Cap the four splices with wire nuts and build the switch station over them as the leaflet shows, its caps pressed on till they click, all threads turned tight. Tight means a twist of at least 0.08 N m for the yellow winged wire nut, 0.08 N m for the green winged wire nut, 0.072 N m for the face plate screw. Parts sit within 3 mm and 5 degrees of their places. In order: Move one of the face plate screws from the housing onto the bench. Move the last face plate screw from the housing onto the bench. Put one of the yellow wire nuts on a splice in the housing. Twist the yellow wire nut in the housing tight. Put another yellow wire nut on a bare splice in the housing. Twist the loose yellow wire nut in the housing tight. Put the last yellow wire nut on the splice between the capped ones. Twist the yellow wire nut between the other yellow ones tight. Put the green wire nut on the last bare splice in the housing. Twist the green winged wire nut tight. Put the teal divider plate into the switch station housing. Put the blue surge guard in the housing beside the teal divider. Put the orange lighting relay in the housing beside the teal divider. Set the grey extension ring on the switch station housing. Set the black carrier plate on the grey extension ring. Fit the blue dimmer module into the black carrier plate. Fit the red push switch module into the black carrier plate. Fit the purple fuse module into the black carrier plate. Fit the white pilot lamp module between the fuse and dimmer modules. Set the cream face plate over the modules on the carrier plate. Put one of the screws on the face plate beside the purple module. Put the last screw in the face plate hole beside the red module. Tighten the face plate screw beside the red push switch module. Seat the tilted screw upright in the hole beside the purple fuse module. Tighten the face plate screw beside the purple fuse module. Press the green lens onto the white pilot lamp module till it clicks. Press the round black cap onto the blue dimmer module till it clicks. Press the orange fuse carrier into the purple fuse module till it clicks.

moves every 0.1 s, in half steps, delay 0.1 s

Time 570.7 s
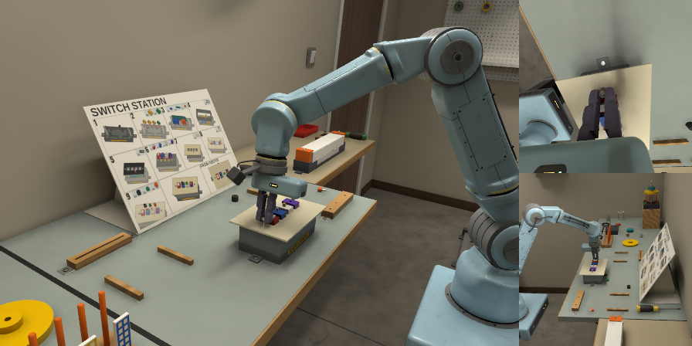C520 R506592424491598482415501552008e586508433

hold
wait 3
R500506500
R500512500
R498510500
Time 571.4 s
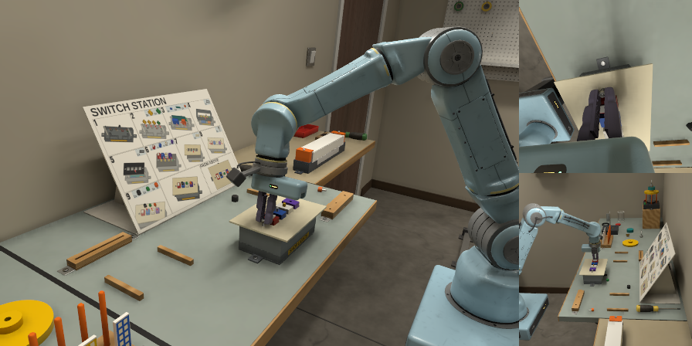C520 R506593424491598482415501552008e585508433

hold
R500500500
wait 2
R500500500500500500510
R500500500500500500505
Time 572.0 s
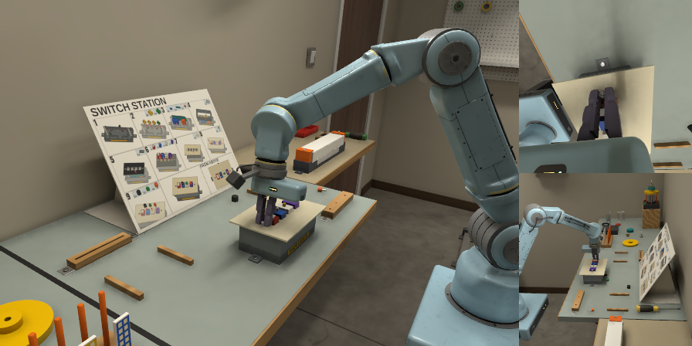C520 R506593424491598482415501552010e585508433

hold
hold
R500500500506500499500
R498498500515500493500
